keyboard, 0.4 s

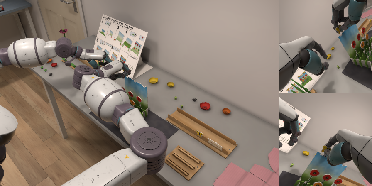R -109 735 1000, 40 85 34, 66 -53 53, 0, tips 28 78 139, 30 96 156, 9 55 93. L -212 771 1122, 37 93 7, -91 38 -16, 0, tips 24 -60 149, 30 -96 155, 8 -54 93. Base. Camera 922, -3 64 77, 100 4 0

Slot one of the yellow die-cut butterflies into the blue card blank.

R> d1 f10 s1 k3 q2 j5
